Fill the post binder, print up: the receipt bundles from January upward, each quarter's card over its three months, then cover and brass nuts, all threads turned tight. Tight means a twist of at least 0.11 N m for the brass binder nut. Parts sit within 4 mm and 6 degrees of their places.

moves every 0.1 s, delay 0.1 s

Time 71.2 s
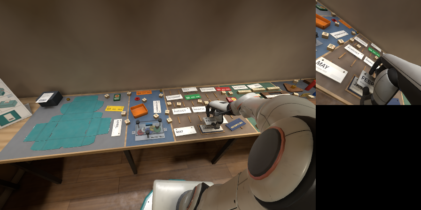C544 R582649367501600499489501599030t523531657i523601658m509564589r486561580l469560573e540535260

hold
R500503499
R501508499
R501513500
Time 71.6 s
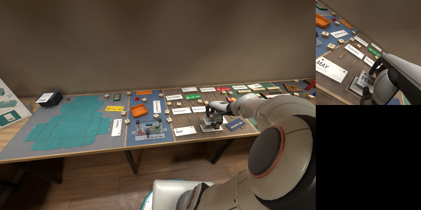C544 R582650367501600499489501599030t523531657i523601658m509564589r486561580l469560573e540535261

R500516500
R500519500
R500521499
R500520499
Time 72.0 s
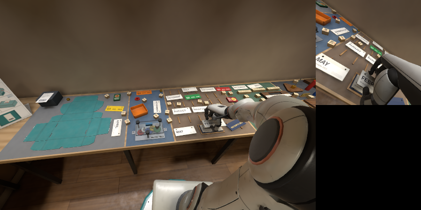C544 R582658367501600499489501599030t523531657i523601658m509564589r486561580l469560573e543536265

R500517499
R500512500
R500508500
R499504500
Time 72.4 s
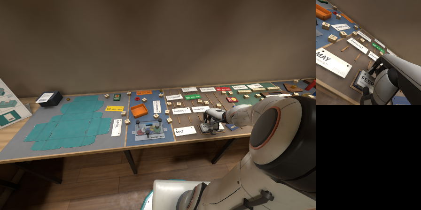C544 R582665367501600499489501599030t523531657i523601658m509564589r486561580l469560573e546536269

R499503499
R500502499
hold
hold
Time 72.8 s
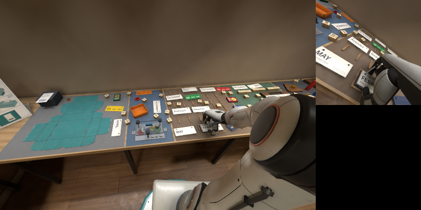C544 R582667367501600499489501599030t523531657i523601658m509564589r486561580l469560573e546536269

R500500500
hold
hold
Rt500507498i501495499
R500498499t500502499i500498499
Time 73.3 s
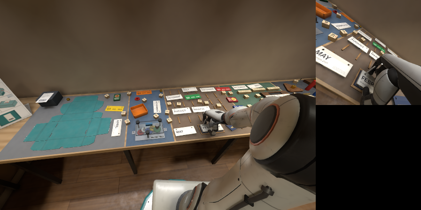C544 R582667367501600499489501599030t523531657i523601658m509564589r486561580l469560573e546536269

R500497499t500499501i500500501
R500497500t499499502i499501503
R500496500t500498504i499502505
R500493500t498498503i499503504m500499505r500498503l500499502
